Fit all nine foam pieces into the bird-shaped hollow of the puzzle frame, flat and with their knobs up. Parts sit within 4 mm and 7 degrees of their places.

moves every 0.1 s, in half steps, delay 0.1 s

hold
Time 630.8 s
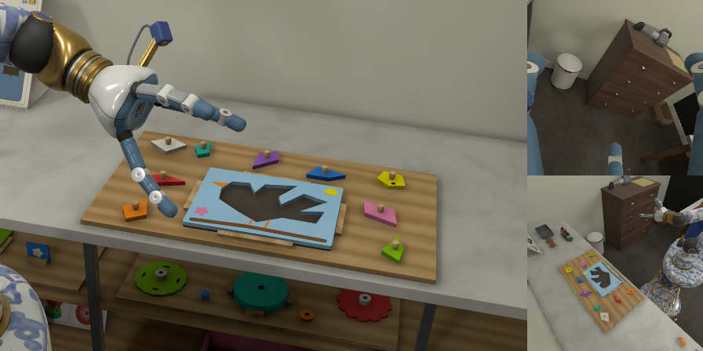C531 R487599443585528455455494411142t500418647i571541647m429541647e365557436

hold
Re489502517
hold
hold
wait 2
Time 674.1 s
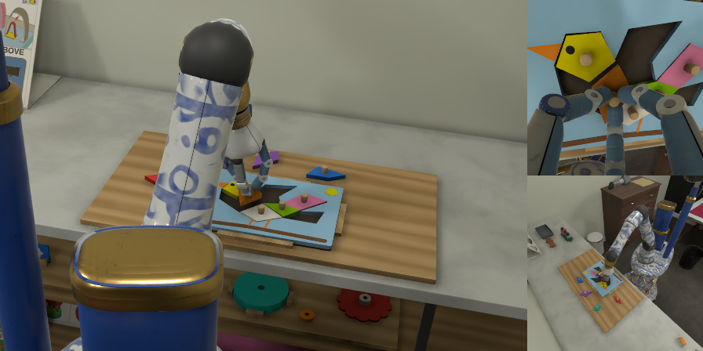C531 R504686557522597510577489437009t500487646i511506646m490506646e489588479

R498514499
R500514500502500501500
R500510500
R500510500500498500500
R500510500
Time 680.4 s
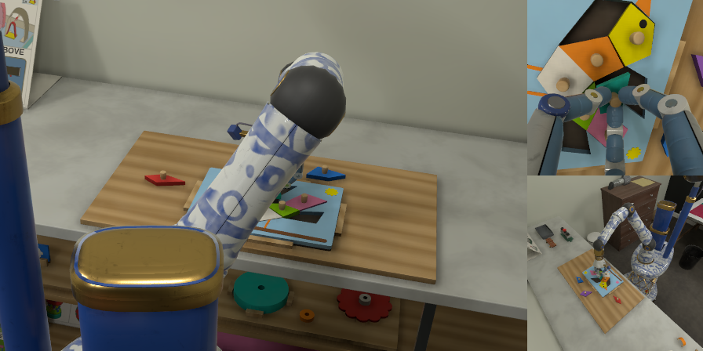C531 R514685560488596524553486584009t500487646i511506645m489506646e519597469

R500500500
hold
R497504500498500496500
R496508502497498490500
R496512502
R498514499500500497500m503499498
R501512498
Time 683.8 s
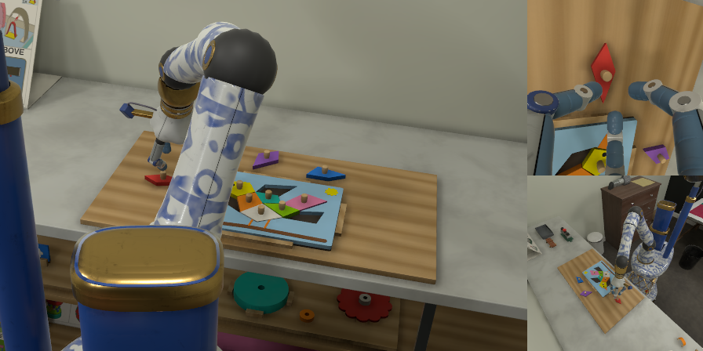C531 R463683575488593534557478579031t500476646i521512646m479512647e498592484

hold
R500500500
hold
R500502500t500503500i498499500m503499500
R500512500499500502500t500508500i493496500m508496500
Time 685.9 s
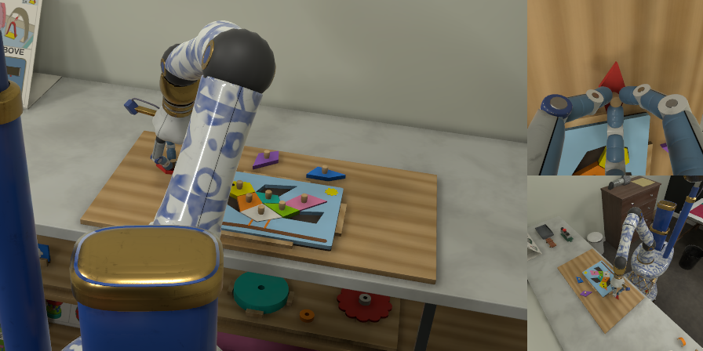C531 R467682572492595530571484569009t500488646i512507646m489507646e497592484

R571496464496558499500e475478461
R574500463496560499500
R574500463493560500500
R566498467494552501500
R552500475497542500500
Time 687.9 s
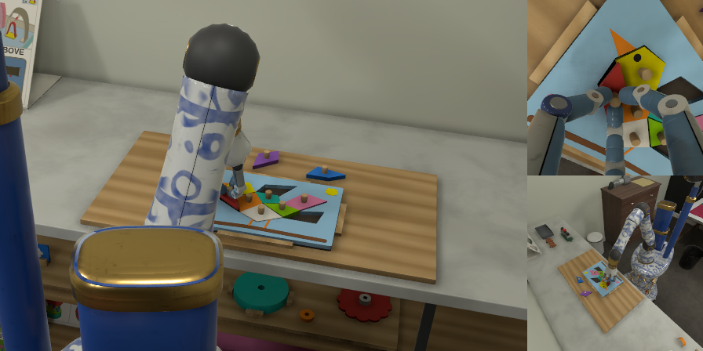C531 R494688558508597523600491502009t500488646i511507646m489506646e491587474

R500510500
R500510500
hold
hold
hold
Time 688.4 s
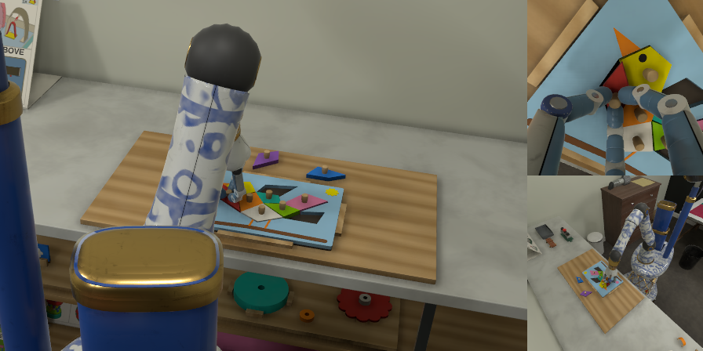C531 R494690558509597523600491502009t500488646i511506645m489506645e492587475

hold
hold
R502494501
R502486501
R500480500t500503498m502498499
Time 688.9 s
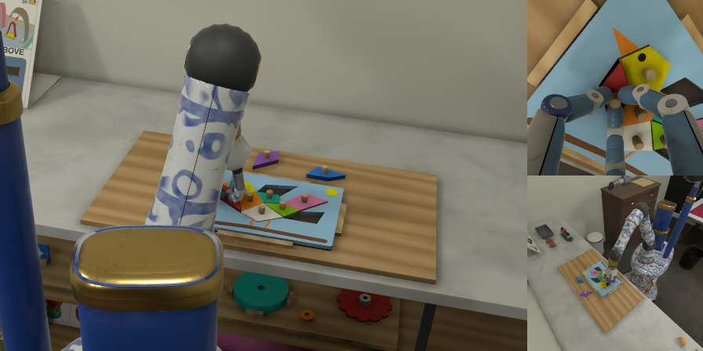C531 R494689558508597523600491502009t500488646i512506646m489506645e492587475

R498480499
R500486500
hold
R500500500
hold
R500500500496498502500
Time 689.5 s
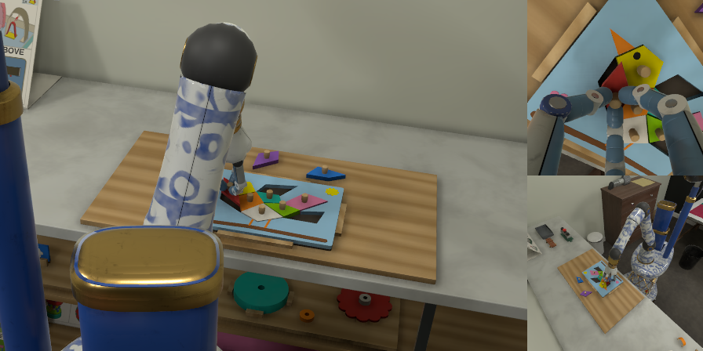C531 R494686558508597523600491502009t500488646i511506646m489506646e490586473

R503500502475498513500e548524537
R505500506457498523500
R505506506467500517500
R500512503
R498512499
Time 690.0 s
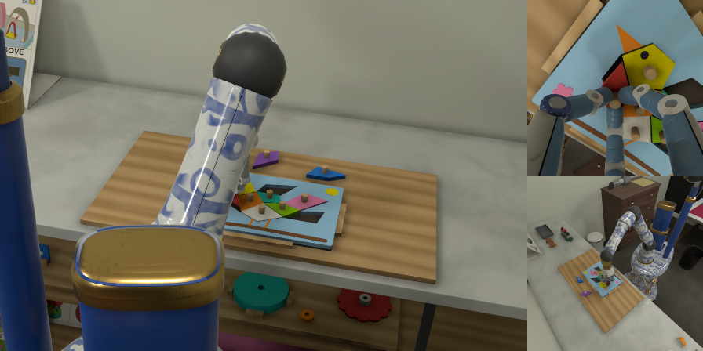C531 R495687559497600502600503504009t500488646i511506646m489506646e500593483

R500510500499500502500
R502508501
R502510501
R500510500
R499512502
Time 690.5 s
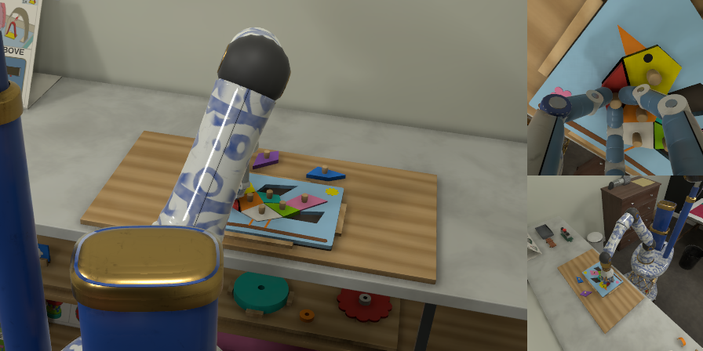C531 R495689559496600500600504504009t500488645i512507646m489506645e502594485

hold
hold
hold
hold
Ri498499499m502498499
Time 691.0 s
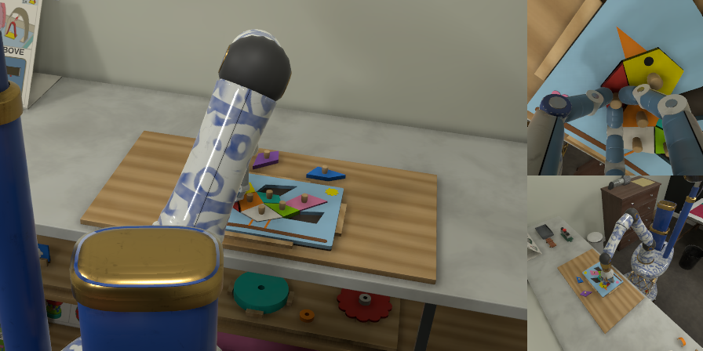C531 R494691559496600500600504504009t500488645i512506646m489506646e502594485

R500498500t500501500i499500500m501499500
R500494500t500499500i501500500m499500500
R500488500t500498500i501501500m499501500
R500478500t500498500i502501500m498501500
R502468501503500500500t500497500i503501500m498502500
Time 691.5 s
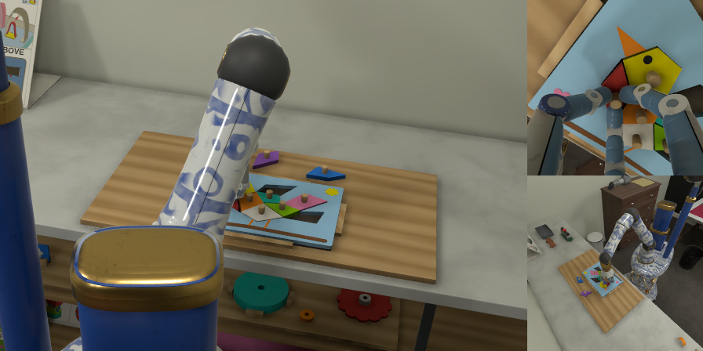C531 R494689559496600500600504504011t500487646i512507646m488507646e502594485

R507464510518506493500t500494500i505503500m495503500
R512466524534514488500t500491500i507504500m493504500
R518474542556526490500t500492501
R528484559572536492500i504503501m496503501
R538492572564540502500
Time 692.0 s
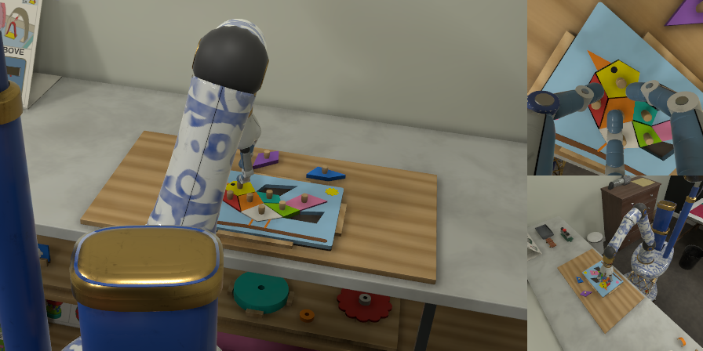C531 R498681567506595532599498489028t500477646i519511646m481511646e494588475

R538496585548540509500
R541500594519544512500m499500500e521528561
R540500596489544511500e530548596
R537506589466544502500e516570623
R526514575455540490500
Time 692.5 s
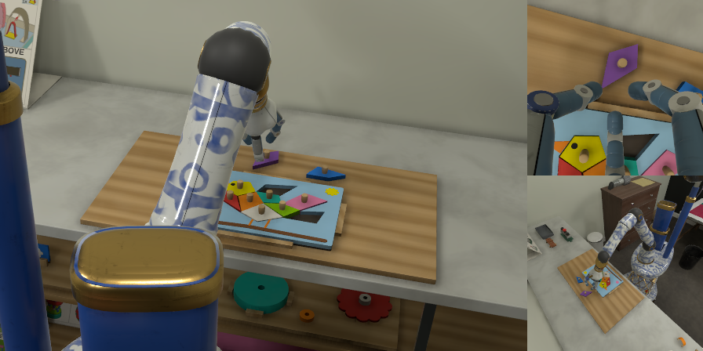C531 R509680591516589544587508452031t500476647i521512647m479512647e495592485

R516524555458532486500
R509528535469522484500
R503520515483510489500
R501508506
R500500500500502497500
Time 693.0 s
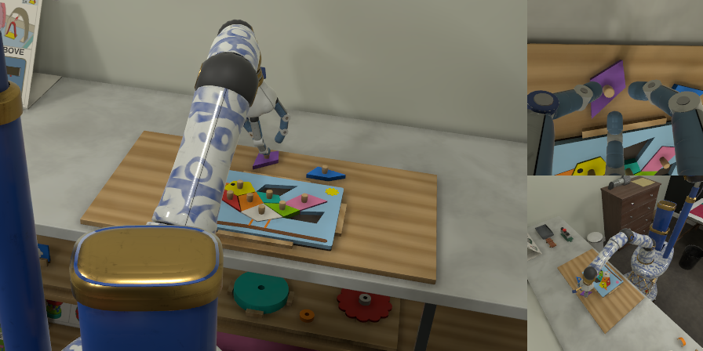C531 R513685601530595512575485436031t500476647i521512647m479512647e492613512

hold
hold
R500514500t500503500i498498500m503499500
R500526500502500501500t500508500i493495500m507496500
R500530500t500512500i490494500m510494500
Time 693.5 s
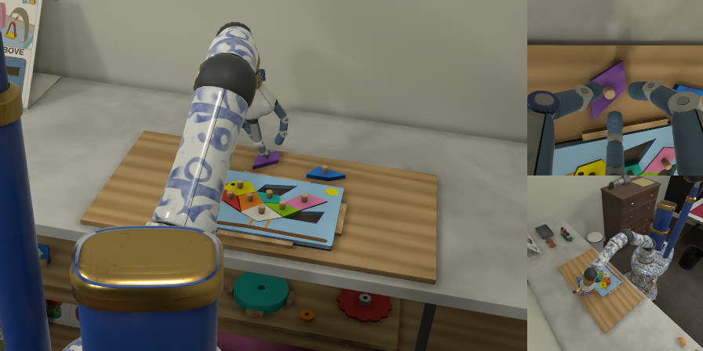C531 R513687601531594513574485435029t500478647i520512647m480511647e492613513

R500526500t500503499i495497498m504498498
Rt500501500i498499500m502499500
R500504500t500502500i497498500m503498500
Rt500503500i496498499m504498499
hold
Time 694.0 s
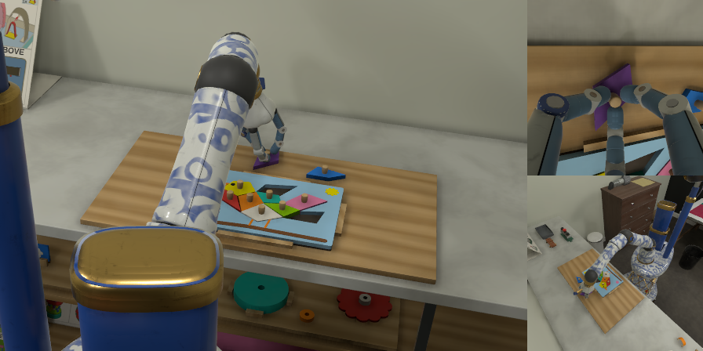C531 R513691601530594513575485435012t500486646i512507647m488507646e492614514

Rt500503499i496498498m504498498
hold
R500498500
R500488500
R500474497500498500500
R500464493500488500500
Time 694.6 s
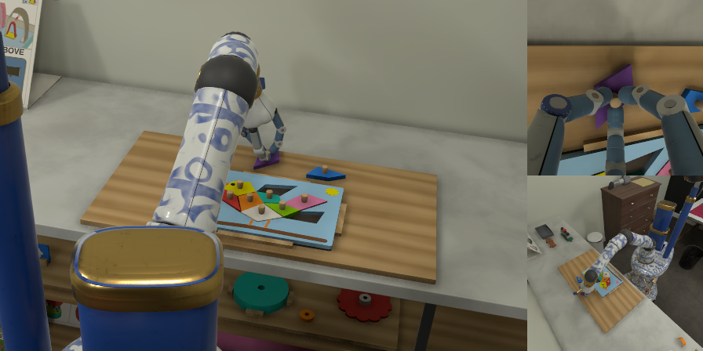C531 R513690601530594513575485435009t500488646i511506646m489507646e492614514

R501462488499478502500
R503466482499464502500
R507474478499452502500
R506484472499442502500e535464448
R508494470499434502500e541470446
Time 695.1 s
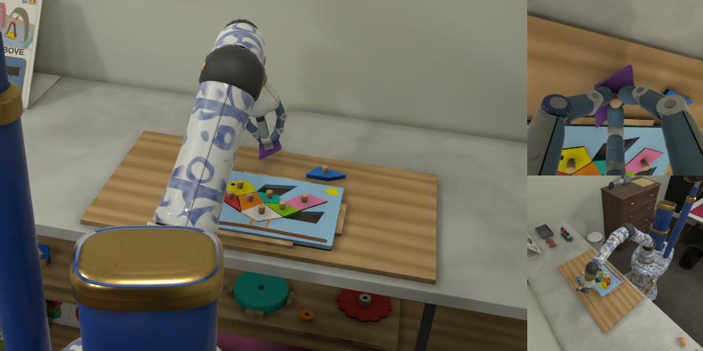C531 R513681597526595520589485457009t500488646i511506646m489507646e495606505

R509500469499432502500e542476449
R508500470499432502500e543484454
R508498470498432503500
R508500470496432502500
R509500472496432502500
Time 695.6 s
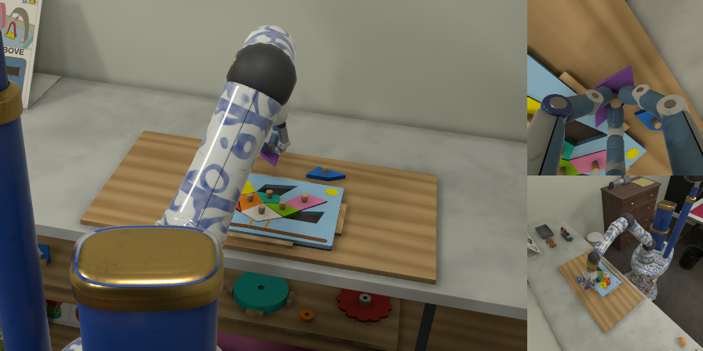C531 R515681589510595530597484518009t500488646i511506646m489507646e506600492

R508500473498432503500
R509500472499432502500e552518475
R508500473497432500500e551524479
R508500473497432500500e548528487
R507500475497432500500e543528490
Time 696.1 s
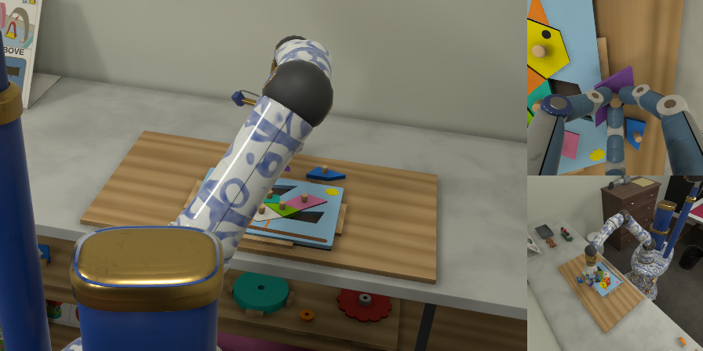C531 R516681582491596528566484573009t500488646i511506646m489507646e518603485

R506500472497432500500e539530495
R505500474497432500500
R505502474498432499500
R505500476498434499500
R504500478497442500500
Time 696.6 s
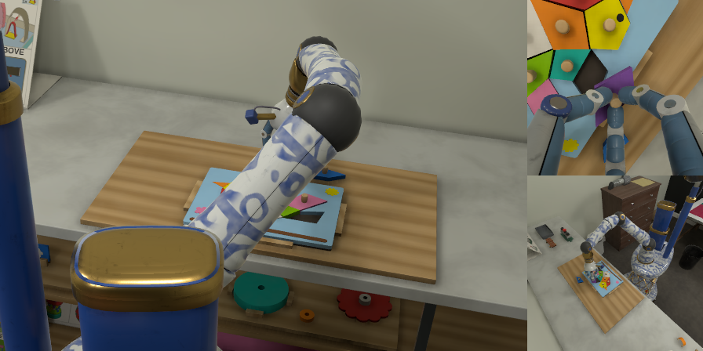C531 R517681574478596516509485599009t500488646i511506646m489507646e528610483

R503502482498454499500
R501506488498468499500
R500512493498480499500e512516504
R500520497500490500500
R500522497
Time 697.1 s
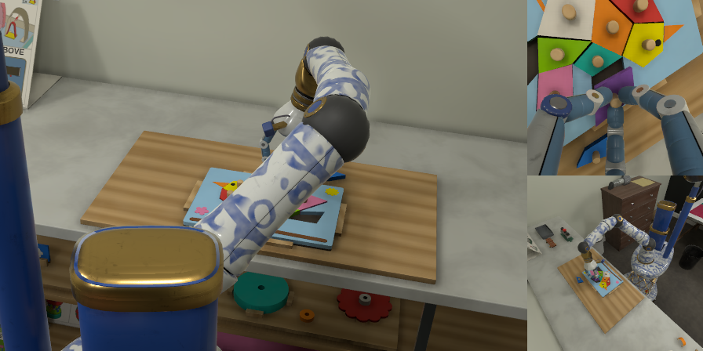C531 R518682570475597506470487595009t500488646i511506646m489507646e532615485

R500514500
R500504500
hold
hold
R497502500497500498500
